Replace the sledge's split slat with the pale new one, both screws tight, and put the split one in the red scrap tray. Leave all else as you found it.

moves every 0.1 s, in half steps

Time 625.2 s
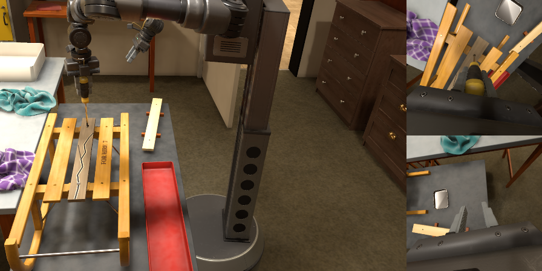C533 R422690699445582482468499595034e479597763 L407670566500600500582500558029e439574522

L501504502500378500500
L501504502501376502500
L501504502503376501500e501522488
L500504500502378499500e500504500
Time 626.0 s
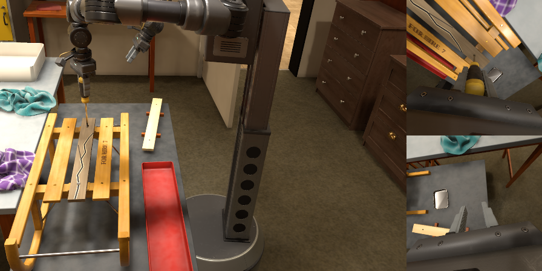C533 R422690699445582482468499595034e479597763 L407670566500600500429500571029e439577521

L498504501501378502500e500502500
L500504500501378502500
L498504501501378502500e500502500
L498504501500376500500
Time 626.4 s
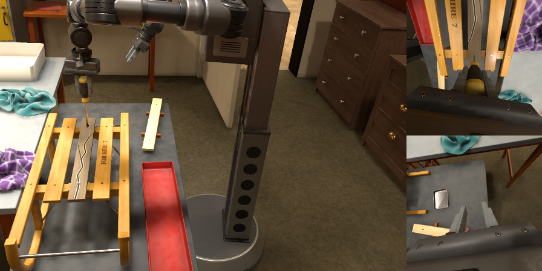C533 R422690699445582482468499595034e479597763 L407670566500600500400500492029e439577521

L497504499502378499500e501496497
L499504498500378500500
L500504500500378500500e500498500
L500504500500376500500e500500500
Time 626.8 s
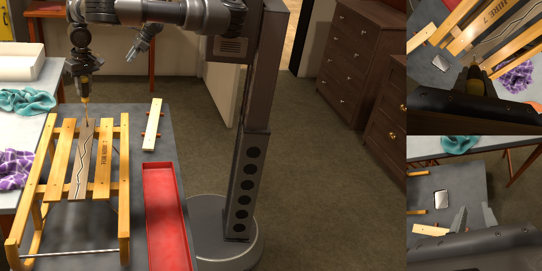C533 R422690699445582482468499595034e479597763 L407670566500600500442500418029e439578521

L499504498500386500500
L500504500500426500500
hold
hold
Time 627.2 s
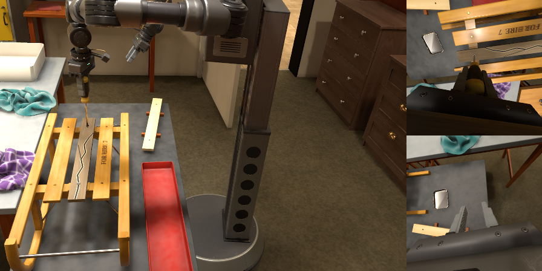C533 R422690699445582482468499595034e479597763 L407670566500600500482500402029e439579520

hold
L500496500500502500500
L500488500500514500500
L500488500502552499500e502480499
L502494499500594500500e501474506
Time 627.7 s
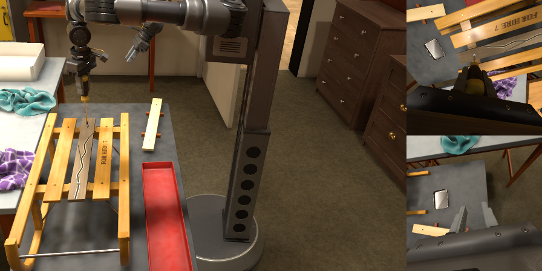C533 R422690699446582482468499595034e479597763 L407668566500600500458500409029e439577520

L503500501500616500500
L501500502500620500500
L498498501500620500500e500472511
L500500500500622500500
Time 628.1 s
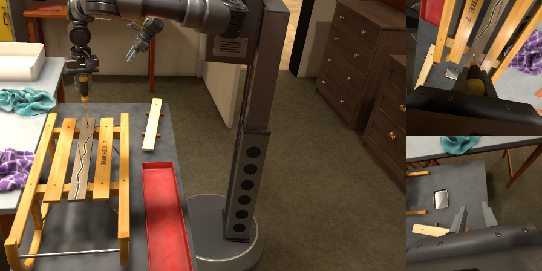C533 R422690699445582482468499595034e479597763 L407668566500600500404500472029e439572522

L502498499501620502500
L503498501501620502500e502474510
L502498499500620500500
L502500499500620500500e501488506
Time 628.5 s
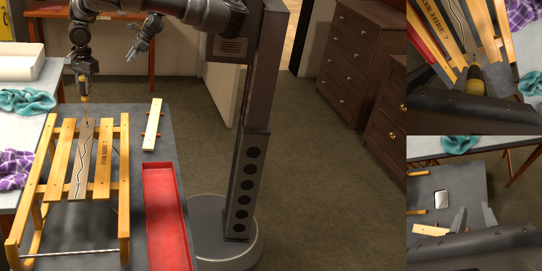C533 R422690699445582482468499595034e479597763 L407668566500600500417500555029e440567525

L500500500500620500500e500498500
L501500497500618500500e500504496
L501500497500620500500
L501500497500620500500e501500497
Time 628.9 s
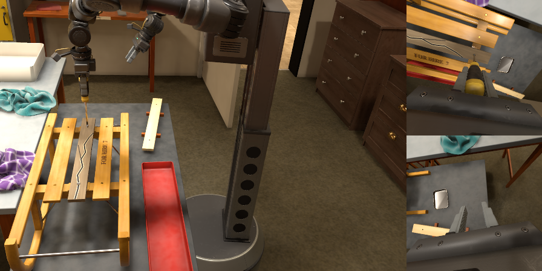C533 R422690699446582482468499595034e479597763 L407669566500600500487500599029e440567525

L500498500501620502500
L500498500500620500500e500504496
L500498500500620500500
L500500500500622500500e499506498
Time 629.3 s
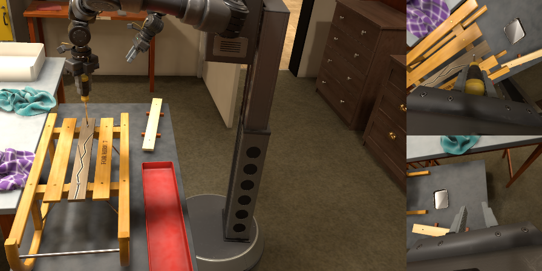C533 R422690699445582482468499595034e479597763 L407668566500600500567500574029e440566525

L499500498500620500500
L501500497500620500500e500506496
L500498500500622500500
L500500500500612500500e499506498
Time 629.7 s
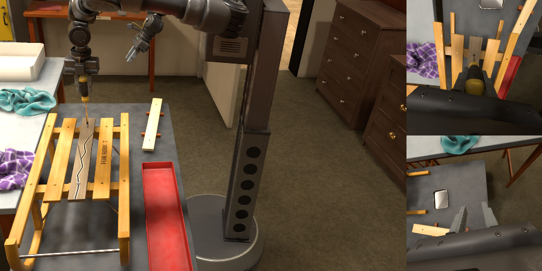C533 R422690699445582482468499595034e479597763 L407668566500600500600500497029e440567524

L500504500500572500500
L501512497500520500500
L500510500500456500500
L501506502500408500500
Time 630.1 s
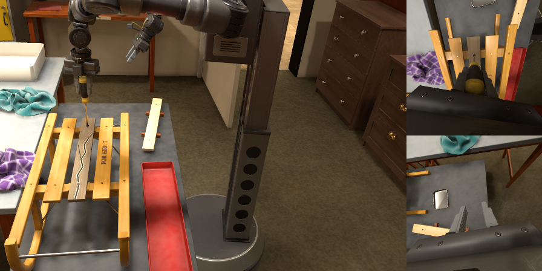C533 R422690699445582482468499595034e479597763 L407670566500600500600500498029e439569524

L501504502500386500500
L502504499503378501500
L502504499503376501500e501518488
L500504500502378499500
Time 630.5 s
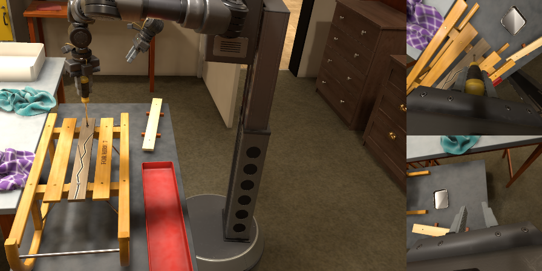C533 R422690699445582482468499595034e479597763 L407670566500600500567500574029e439573521

L501504502500378500500
L501504502500378500500
L501504502500376500500e499514498
L500504500502378499500e500500500
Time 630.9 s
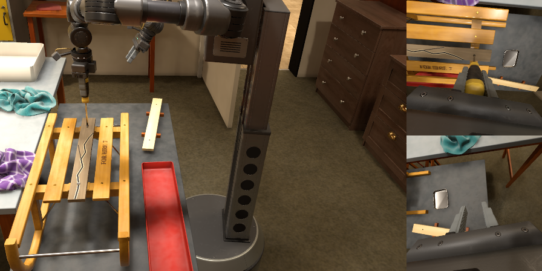C533 R422690699445582482468499595034e479597763 L407670566500600500486500599029e439577521

L500504500503378501500
L499504503500378500500e499502503
L498504501500378500500
L498504501500376500500e500498500
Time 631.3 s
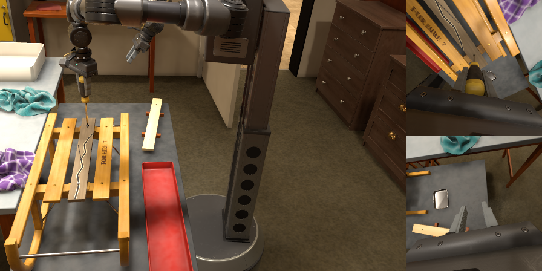C533 R422690699445582482468499595034e479597763 L407670566500600500415500553029e439577521

L498504501501378502500e500502500
L498504501500380500500e499498503
L499504498501378502500e500502500
L499504498501376502500e501502497
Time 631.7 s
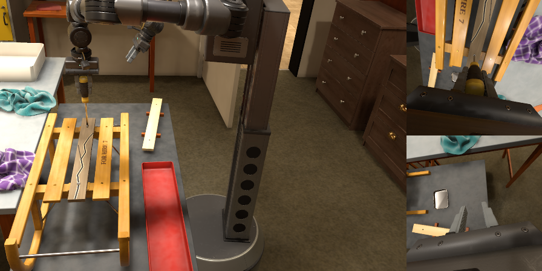C533 R422690699445582482468499595034e479597763 L407670566500600500404500470029e439577521

L499504498500378500500e500502500
L497504499500378500500
L500504500500378500500e499500503
L499504498500384500500
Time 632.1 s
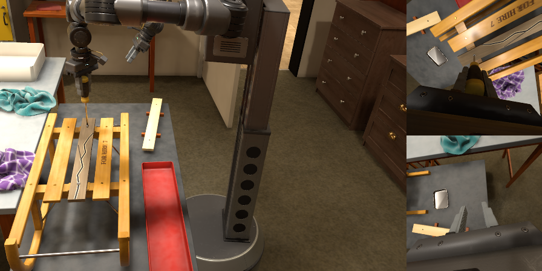C533 R422690699445582482468499595034e479597763 L407670566500600500461500408029e439577521

L499504498500426500500
L500504500500470500500
hold
hold
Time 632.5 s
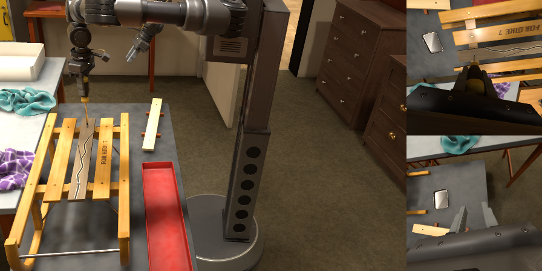C533 R422690699445582482468499595034e479597763 L407670566500600500483500401029e439578521

L500496500502504499500e502490495
L500488500502516499500e503482497
L500488500500554500500e502476504
L502496499500594500500
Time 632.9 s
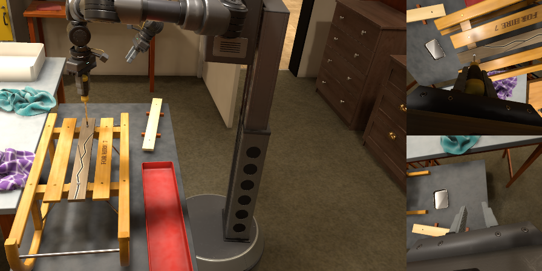C533 R422690699446582482468499595034e479597763 L407668566500600500458500409029e439575521

L501498502501616502500
L501500502500620500500
L502500499498620501500e499474513
L500498500500620500500
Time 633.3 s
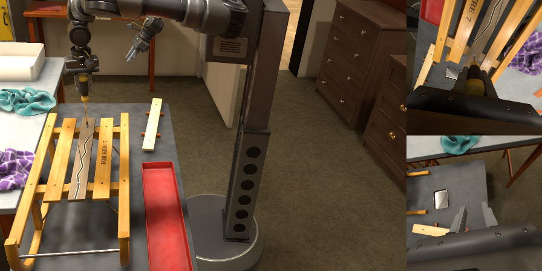C533 R422690699445582482468499595034e479597763 L407668566500600500404500472029e439571522

L502498499500622500500
L502498499500618500500e501474513
L502500499501618502500
L500498500501620502500e502488504
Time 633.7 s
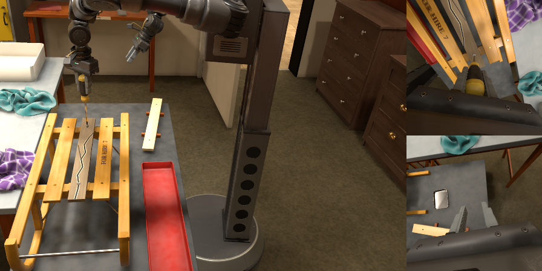C533 R422690699445582482468499595034e479597763 L407668566500600500417500555029e440566525

L502500499500620500500e500500500
L502498499500618500500e499506498
L502500499500620500500
L501500497500622500500e500500500
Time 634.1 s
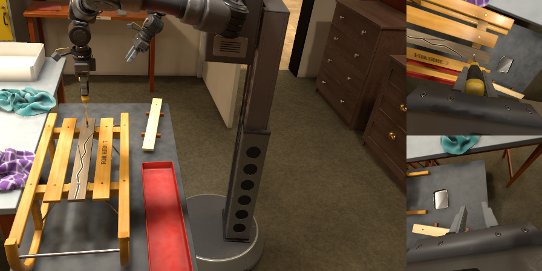C533 R422690699445582482468499595034e479597763 L407668566500600500487500599029e440566525

L500498500500620500500e500500500
L500498500501620502500e501500497
L499500498501620502500e500506496
L501500497500620500500
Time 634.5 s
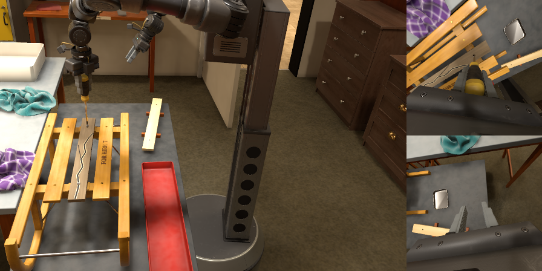C533 R422690699445582482468499595034e479597763 L407668566500600501567500574029e440566524

L499500498500622500500e499504498
L500498500500620500500
L500500500500620500500e500500500
L500500500500614500500e500502500
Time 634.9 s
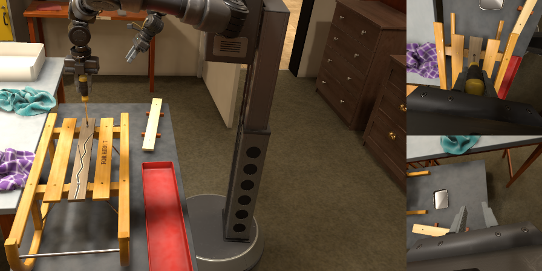C533 R422690699445582482468499595034e479597763 L407668566500600500600500498029e440566525

L500506500500572500500
L499510498500520500500
L500510500500456500500
L501506502500408500500
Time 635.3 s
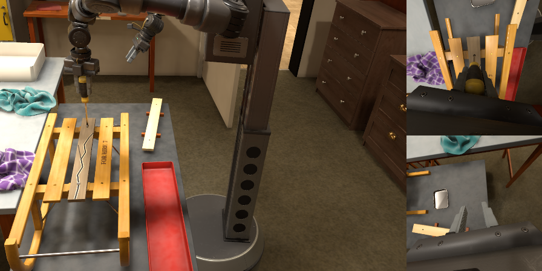C533 R422690699445582482468499595034e479597763 L407670566500600500600500498029e439568524

L503504501500384500500
L502504499503380501500
L502504499503378501500
L500504500502376499500e499518494
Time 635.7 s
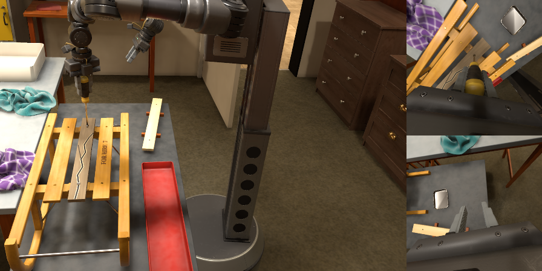C533 R422690699445582482468499595034e479597763 L407670566500600500567500574029e439573521

L501504502502376499500
L501504502500378500500
L499504503500378500500
L499504503502376499500e499506503
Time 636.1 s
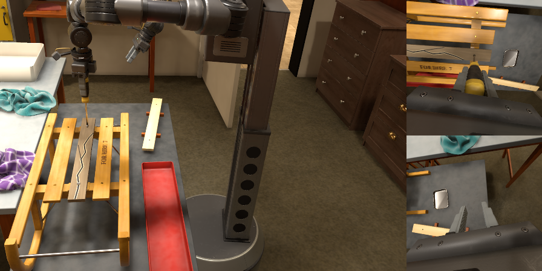C533 R422690699445582482468499595034e479597763 L407670566500600500486500599029e439577520

L498504501502376499500
L501504502501378502500e500502500
L501504502501378502500e501500497
L498504501500378500500e499502503
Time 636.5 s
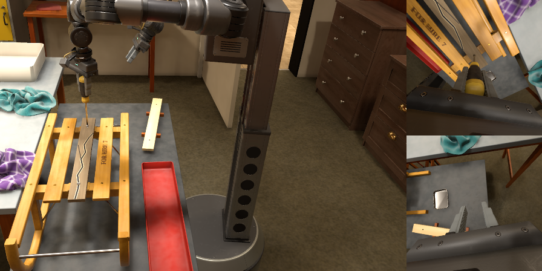C533 R422690699445582482468499595034e479597763 L407669566500600500416500554029e439577521

L498504501502376499500e500502500
L498504501502376499500
L500504500501376502500e501500497
L498504501500378500500
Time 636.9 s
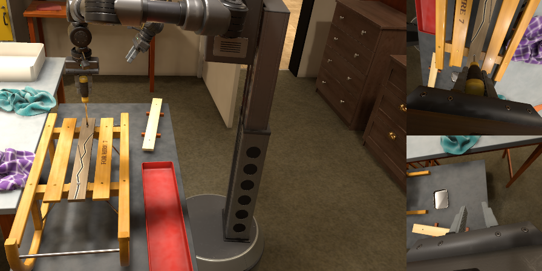C533 R422690699445582482468499595034e479597763 L407669566500600500405500470029e439577521

L497504499500378500500e500498500
L499504498500378500500e500500500
L499504498501378502500e501498497
L500504500500386500500e500498500
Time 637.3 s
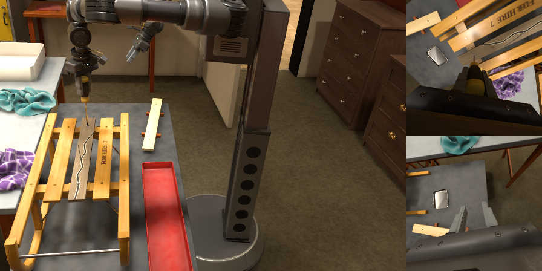C533 R422690699445582482468499595034e479597763 L407669566500600500460500408029e439577521

L499504498500426500500
L500504500500470500500
hold
hold
L500496500500502500500
